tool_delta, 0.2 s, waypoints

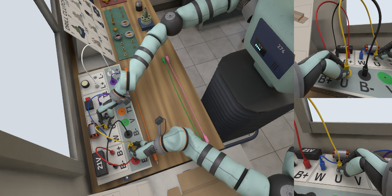R -182 699 230, 2 72 -70, -100 -2 -5, 0, tips 13 33 104, 13 51 106, 6 38 52. L -76 700 149, -56 73 39, 64 9 76, 0, tips 13 -31 104, 14 -48 106, 6 -37 53. Base. Camera 746, -3 89 45, 100 3 0

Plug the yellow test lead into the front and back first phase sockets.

R500500500500500500500t505534479i509461475m500500500 L500500501500500500500t501487495i502515493m500500503 B500500500
